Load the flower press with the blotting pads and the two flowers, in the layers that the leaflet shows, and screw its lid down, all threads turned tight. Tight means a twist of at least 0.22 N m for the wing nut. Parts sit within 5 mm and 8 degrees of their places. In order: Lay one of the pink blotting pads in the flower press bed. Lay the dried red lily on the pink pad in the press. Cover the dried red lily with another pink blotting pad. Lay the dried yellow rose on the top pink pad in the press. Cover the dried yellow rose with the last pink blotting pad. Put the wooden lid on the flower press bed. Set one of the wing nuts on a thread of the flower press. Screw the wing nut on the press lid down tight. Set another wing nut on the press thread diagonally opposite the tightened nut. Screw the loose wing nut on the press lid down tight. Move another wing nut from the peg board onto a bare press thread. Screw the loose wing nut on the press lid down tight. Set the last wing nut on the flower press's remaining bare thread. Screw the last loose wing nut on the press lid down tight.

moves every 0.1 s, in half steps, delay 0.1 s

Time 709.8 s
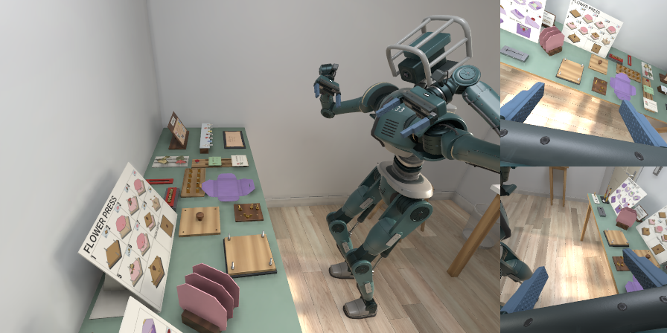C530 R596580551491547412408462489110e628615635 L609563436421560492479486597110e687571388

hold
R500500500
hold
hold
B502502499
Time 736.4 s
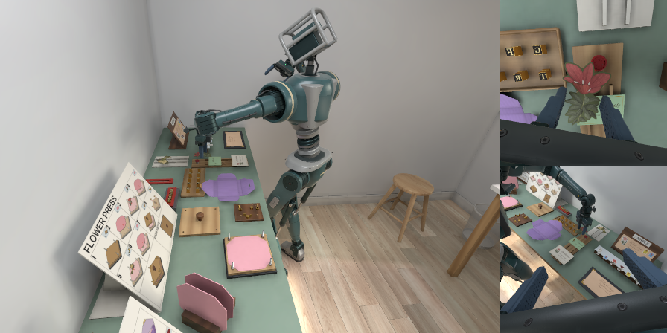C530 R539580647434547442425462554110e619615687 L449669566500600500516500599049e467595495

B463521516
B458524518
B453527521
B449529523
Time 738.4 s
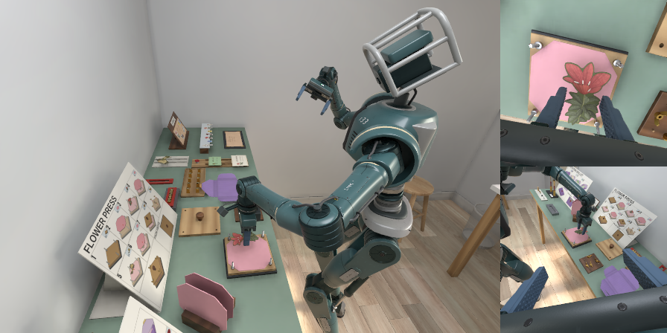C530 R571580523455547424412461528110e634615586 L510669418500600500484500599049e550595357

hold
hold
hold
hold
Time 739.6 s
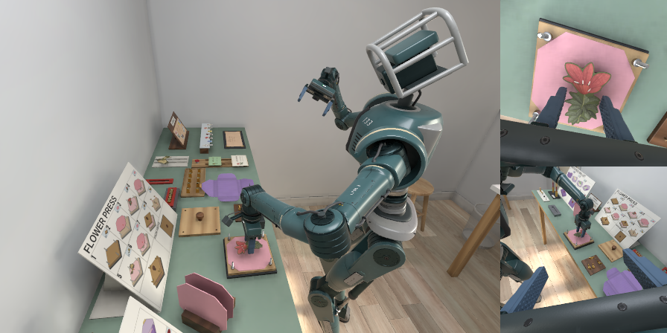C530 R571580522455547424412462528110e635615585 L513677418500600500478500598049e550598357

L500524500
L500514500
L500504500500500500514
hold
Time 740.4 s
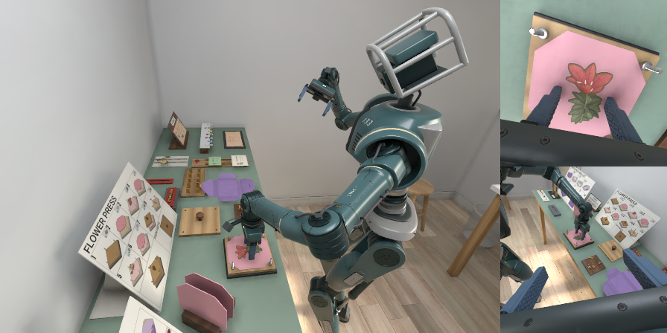C530 R571580522455547424412462528110e635615585 L513680418500600500478500597063e550599357

L500468502
L500456500
L500454500
L500462500
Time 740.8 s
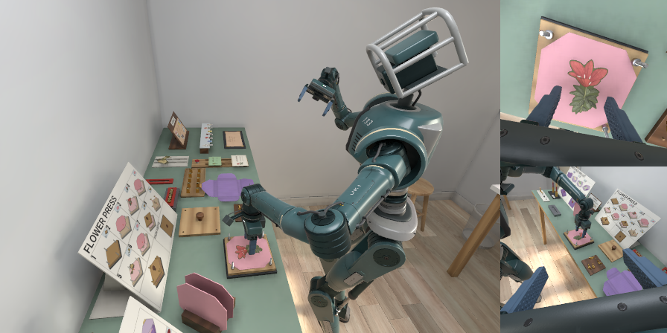C530 R571580522455547424412462528110e635615585 L513671418500600500478500597063e551596356

L500472500
L500484500
hold
hold
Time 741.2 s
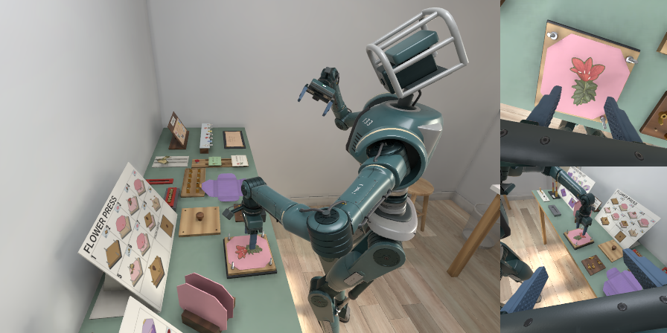C530 R571580522455547424412462528110e635615585 L513667418500600500478500597063e551595355

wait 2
L498500502500502500500
L495498505502504502500
L491494507504506502500
L487490508503508504500e500506502
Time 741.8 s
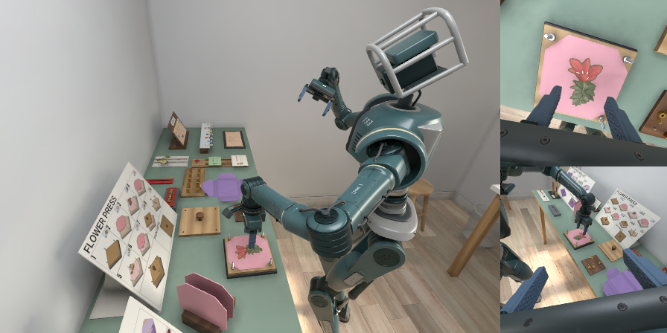C530 R571580522455547424412462528110e635615585 L512667419499600501480499598063e551595355

L484486512503512504500e500512504
L482484514505514505500e500512504
L478482515507516507500e502514502
L476480515507518507500e501518504
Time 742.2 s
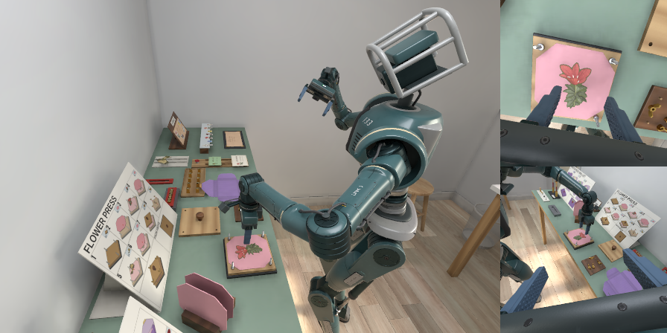C530 R571580522455547424412462528110e635615585 L508664421496600505489495599063e551597356

L474478513507518507500e501520506
L472476511507518509500e504518502
L471474508507518511500e506522503
L469472504507520511500e508526503
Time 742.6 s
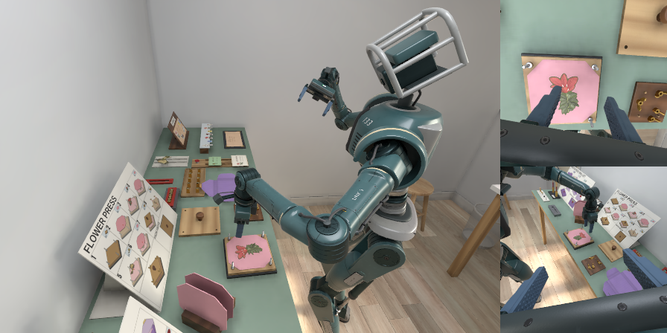C530 R571580522455547424412462528110e635615585 L501658424489599512506488599063e552602357

L468472498509520511500e510526501
L469472492508518513500e512526500
L470472484506516513500e514528500
L469472478504516513500e516528500
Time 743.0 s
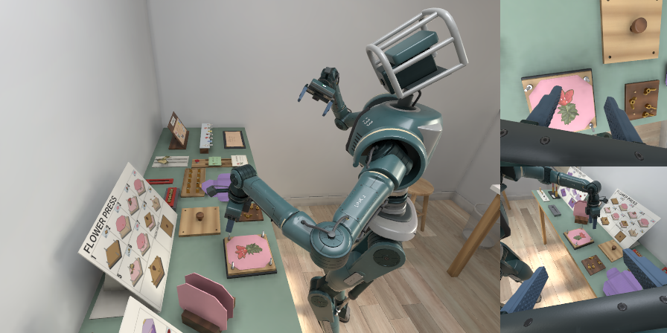C530 R571580522455547424412462528110e634615585 L494651422482596520521484596063e555608357

L470474470504516513500e518526498
L473476458504514513500e523526497
L476478451502512512500e525528495
L479480443500510512500e527526493
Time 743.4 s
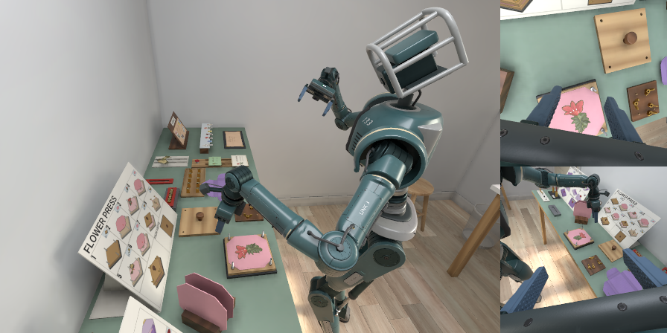C530 R571580522455547424412461528110e635615585 L488646414476594525533483593063e559614356

L482482435500508512500e529524494
L487486430499506512500e531522492
L493488427497504510500e531520492
L498490423497504510500e529520494
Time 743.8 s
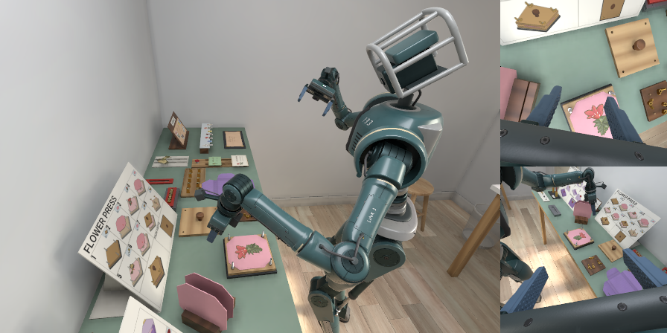C530 R571580522455547424412462528110e635615585 L485642398469591526539487591063e566619354

L500492421497504510500e531516492
L506494422495502507500e529512492
L509494425493500507500e527510491
L511496429493500505500e525510493
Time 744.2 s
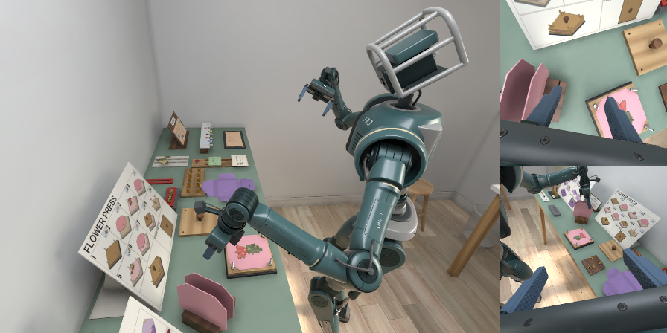C530 R571580522455547424412462528110e635615585 L486641381463590524541493591063e573622352

L512496435496500503500e523506493
L513496441496500503500e523504493
L515496447494500503500e521504495
L514496455496500503500
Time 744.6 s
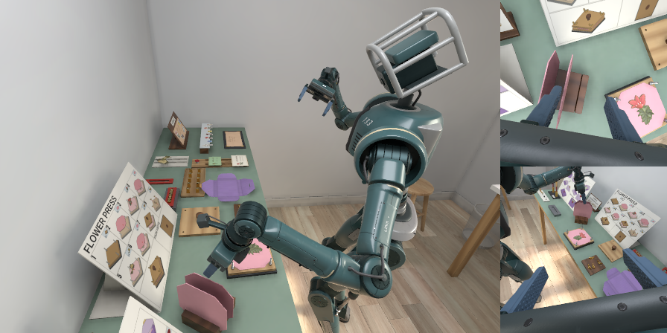C530 R571580522455547424412462528110e635615585 L489640368460589521542498591063e578624351

L510498465496500501500
L507500477
L504500486
L503500494
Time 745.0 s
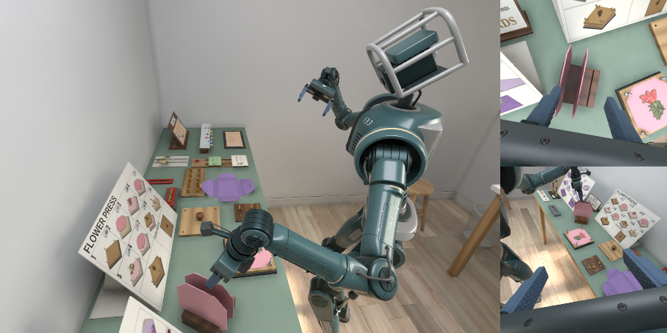C530 R571580522455547424412462528110e635615585 L490640362460589519542500591063e580624350

hold
hold
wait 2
L500498502500500502463
hold
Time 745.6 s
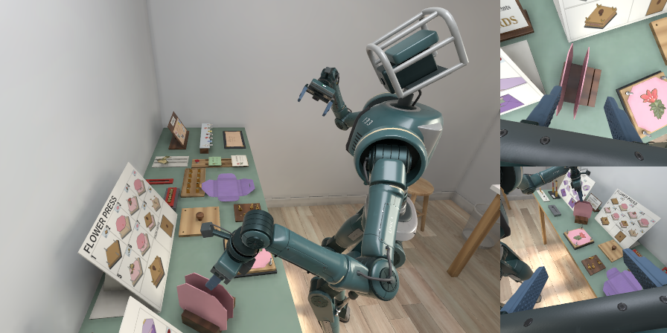C530 R571580522455547424412462528110e635615585 L491640362460589519542500591063e580624350

hold
L500500500
hold
hold
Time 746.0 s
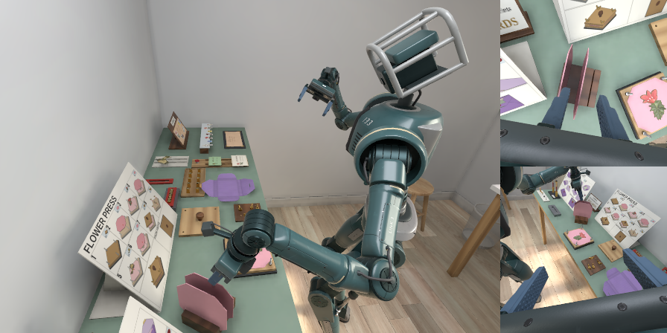C530 R571580522455547424412462528110e635615585 L491639362459589519542500591031e580624350

hold
L492516501498500500500
L481534504
L477544505
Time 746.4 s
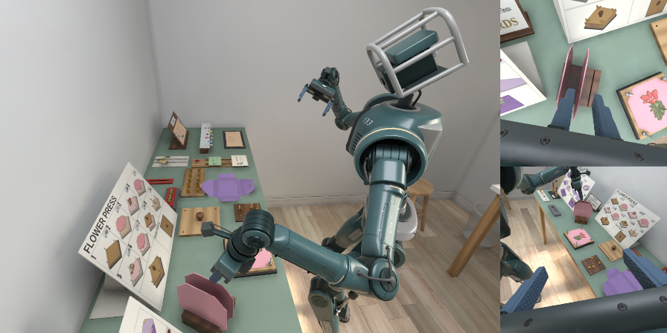C530 R571580522455547424412462528110e635615585 L489642362459589518542501591026e580624351

L479544507500498500500
L483536506
L487528506
L492516503
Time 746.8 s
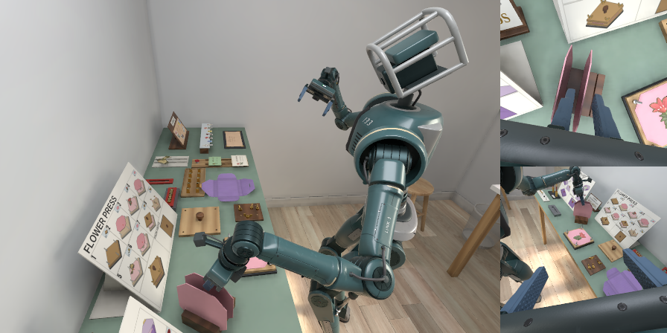C530 R571580522455547424412462528110e635615585 L485650364459590518541501591026e579626352

hold
L500500500
L500500500500500500474
L500500500
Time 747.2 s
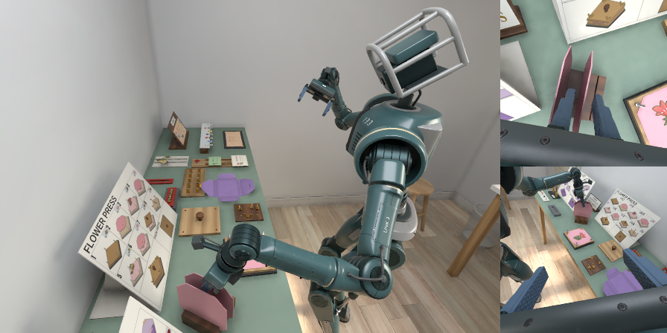C530 R571580522455547424412462528110e635615585 L484652364459589518541501591026e578626352

hold
hold
hold
hold
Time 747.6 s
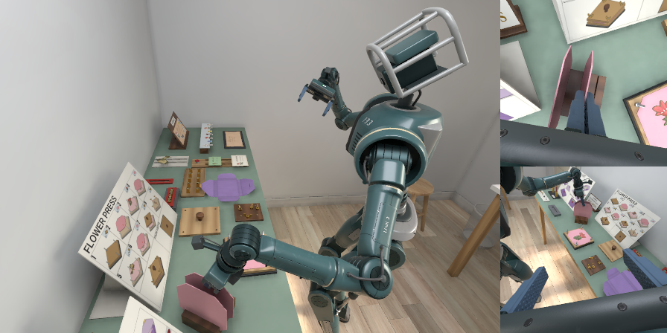C530 R571580522455547424412462528110e635615585 L484652364459589518541500591001e578626352

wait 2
L500474500e492496499
L498448502
L491436511506496501500
L483438522512492501500
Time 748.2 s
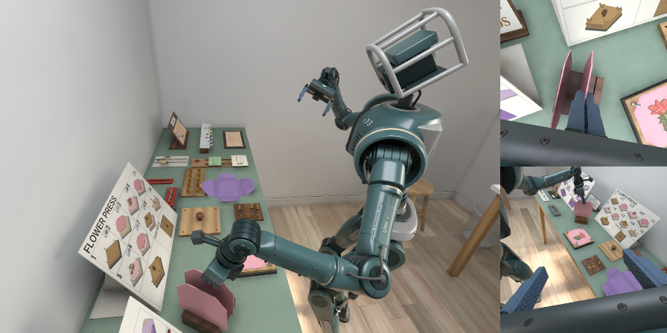C530 R571580522455547424412462528110e635615585 L484644364459589518541500591001e575623352

L477456537520488501500
L473478551528484502500
L479492556530482502500
L489498557530482500500
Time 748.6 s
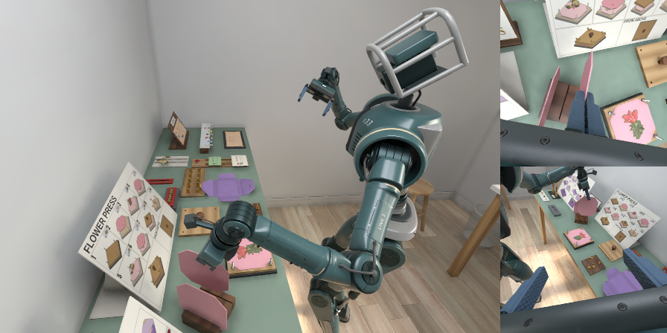C530 R571580522455547424412462528110e635615585 L479636373456585529531484594001e570624355

L501504555532482498500e502540532
L511510554532482498500
L520512551530484500500
L528516550531484498500
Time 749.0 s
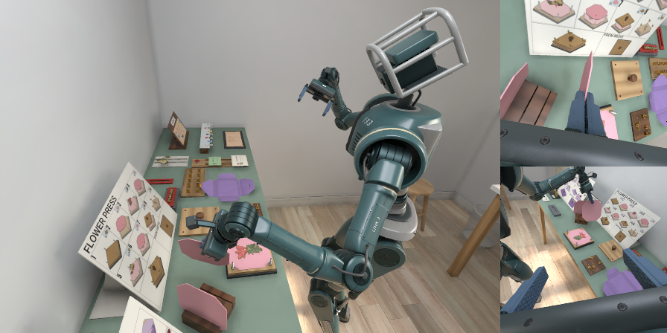C530 R571580522455547424412462528110e635615585 L480637385452577542518461590001e573633361

L536518547533484496500
L543520544533484496500
L551522541533486496500e557554545
L558524539533488496500
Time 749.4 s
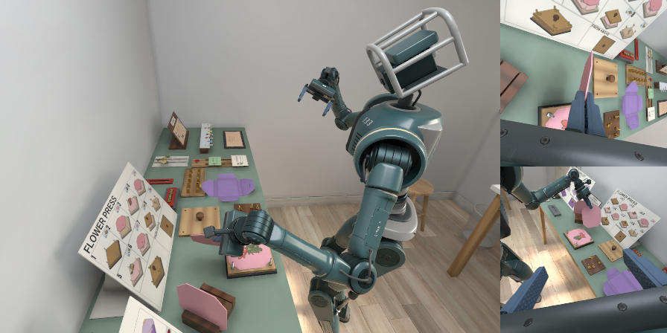C530 R571580522455547424412462528110e635615585 L489641396448566554506440580001e584644370

L564528536533488494500
L568530533531488494500
L571530527531488494500
L568528521529490496500
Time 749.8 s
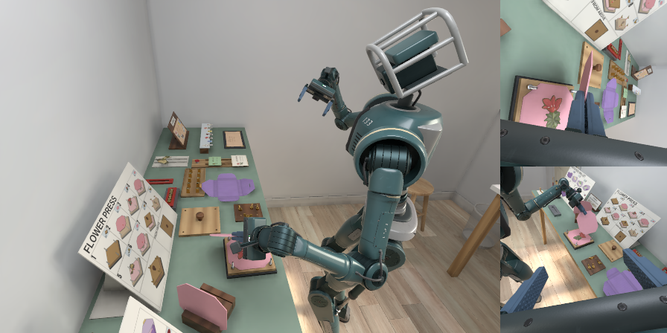C530 R571580522455547424412462528110e635615585 L503647403445554564496422562001e602653381

L555522515521494497500
L537516511515498496500
L519508506
L506502501502500500500
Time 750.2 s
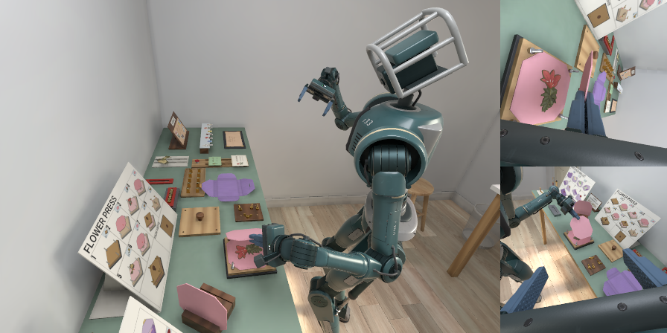C530 R571580522455547424412462528110e635615585 L514651406443545569491414550001e612655387

L500500500
hold
hold
hold
L498516502
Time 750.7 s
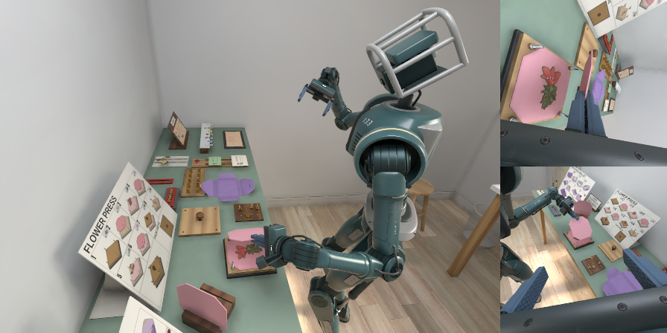C530 R571580522455547424412462528110e635615585 L514651406443545569492414550001e612655387

L496532503502502500500e502504516
L496540503
L497540506502502500500
L499532506
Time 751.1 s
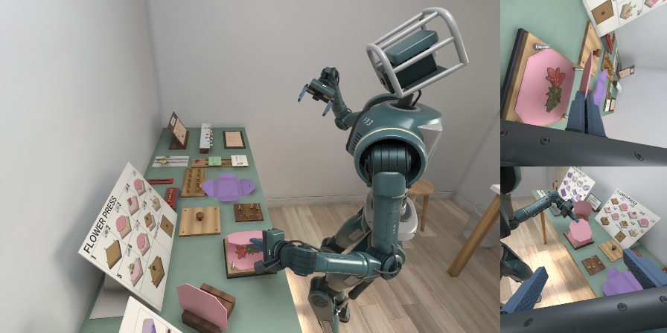C530 R571580522455547424412462528110e635615585 L513658407444544570492413549001e613655390

L500522502
L500512500
L500504500500500500540
L500500500500500500540
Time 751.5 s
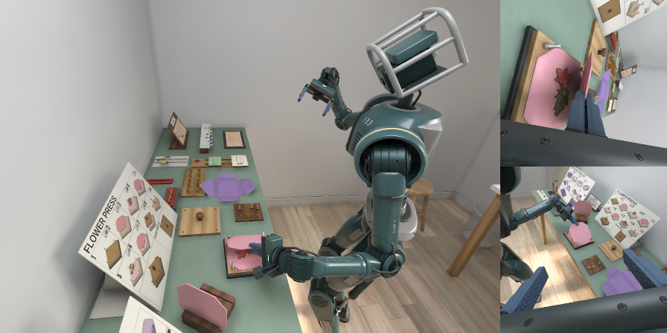C530 R571580522455547424412462528110e635615585 L513662407444544570492413548001e613656391

L500500500500500500540
L500500500500500500540
L500500500500500500540
L500498500500500500540
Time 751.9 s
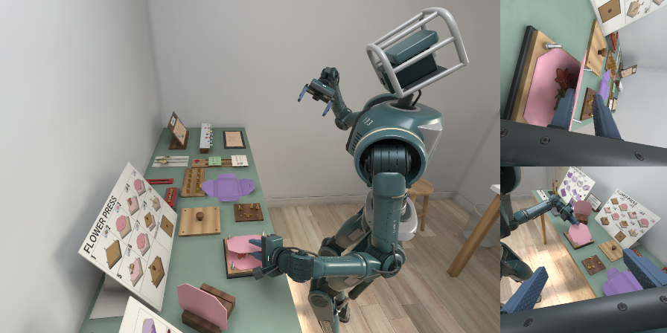C530 R571580522455547424412462528110e635615585 L513662407444544570493413548036e613656391

L500498500500500500540
L500500500
hold
hold
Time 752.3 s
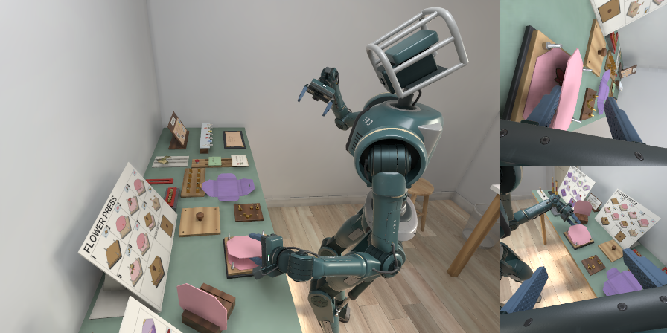C530 R571580522455547424412462528110e635615585 L513662407444544570493413548067e613656391

hold
hold
L500500500498500500500
L500508496494500499500
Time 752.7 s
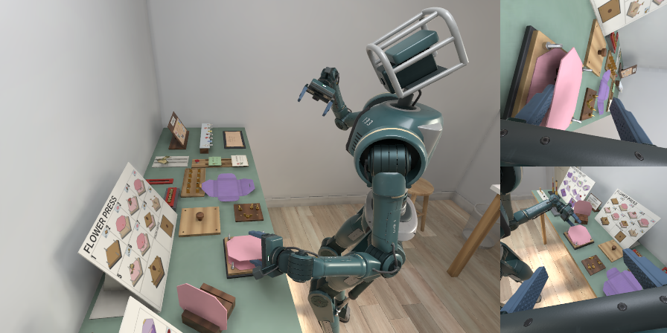C530 R571580522455547424412462528110e635615585 L513662407444544570492413548081e613656391

L501516492490500499500
L501518492488500499500
L501518490486500498500
L504516486488500497500
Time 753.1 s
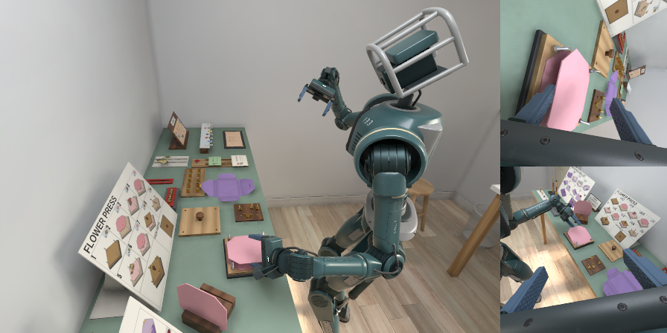C530 R571580522455547424412462528110e635615585 L513666406444550567492417555081e614655390

L504512482488500497500
L503504478488500499500
L503494476486500498500
L505484476486500498500
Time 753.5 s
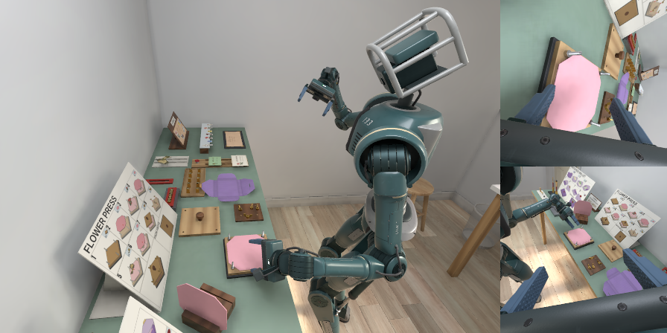C530 R571580522455547424412462528110e635615585 L514667401445558561490424564080e614654386

L504480480488500499500e494496485
L501486490
hold
hold
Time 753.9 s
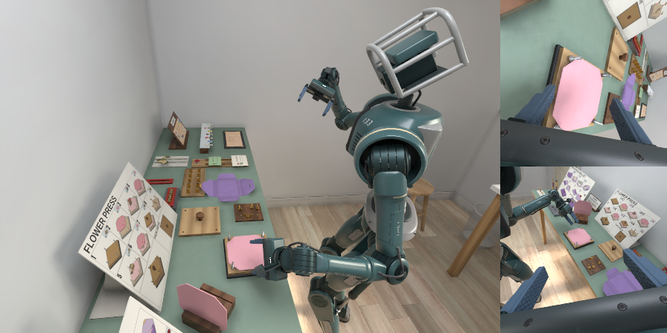C530 R571580522455547424412462528110e635615585 L514664399446561557490427568080e614653384

hold
L500482500500500500503
L500462500
L498448498
L498444500
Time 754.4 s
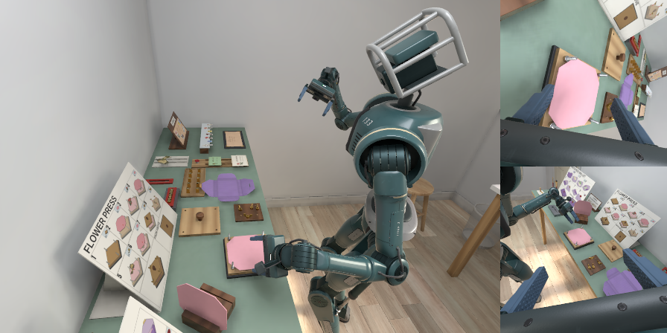C530 R571580522455547424412462528110e635615585 L515659398446561557490427568083e612653381

L498452500500500498500
L500466500
L500482500
hold
